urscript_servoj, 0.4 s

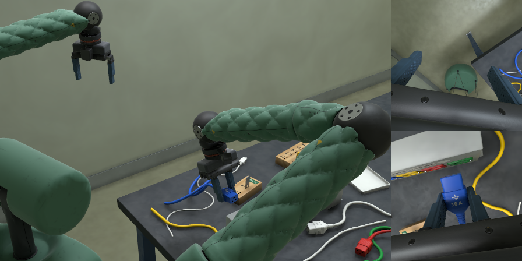R joints -46 141 48 118 -66 86 9, 643 -235 133, -14 -29 -95, -79 60 -7, 34. L joints 125 38 -111 79 -64 97 -142, 864 268 344, 0 0 -100, 0 -100 0, 110. Torso joints 532. Camera -534 -517 1013, 83 26 -48, 30 -96 -1
servoj([-0.8055, 2.4558, 0.8331, 2.0512, -1.1534, 1.4952, 0.1530]) # right
rq_move(177) # right
servoj([2.1872, 0.6594, -1.9298, 1.3855, -1.1161, 1.6937, -2.4738]) # left
rq_move(0) # left
set_torso([0.532])

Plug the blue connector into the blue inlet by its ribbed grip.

servoj([-0.7974, 2.4310, 0.8592, 1.9090, -1.1844, 1.5843, 0.0264]) # right
rq_move(200) # right
servoj([2.1855, 0.6584, -1.9303, 1.3837, -1.1165, 1.6929, -2.4748]) # left
